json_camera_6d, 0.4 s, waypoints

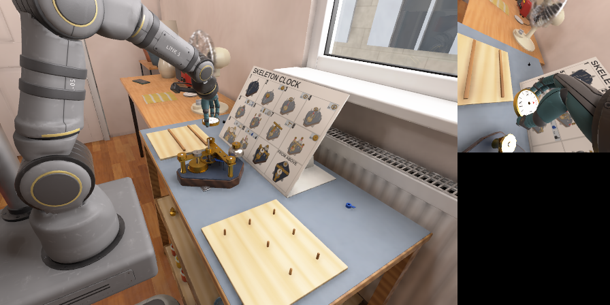R -58 -109 787, 1 86 52, 29 -50 82, 54, tips 12 5 104, 20 72 105, 5 72 105. Base. Camera 428, 1 -87 -50
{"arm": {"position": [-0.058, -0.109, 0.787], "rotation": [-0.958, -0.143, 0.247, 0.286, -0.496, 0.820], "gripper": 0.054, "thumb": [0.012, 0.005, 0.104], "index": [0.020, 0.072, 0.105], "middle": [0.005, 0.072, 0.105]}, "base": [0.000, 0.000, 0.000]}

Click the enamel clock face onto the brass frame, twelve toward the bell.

{"arm": {"position": [-0.059, -0.074, 0.689], "rotation": [-0.959, -0.144, 0.245, 0.284, -0.488, 0.825], "gripper": 0.039, "thumb": [0.013, 0.010, 0.105], "index": [0.020, 0.070, 0.105], "middle": [0.005, 0.069, 0.105]}, "base": [0.000, 0.000, 0.000]}
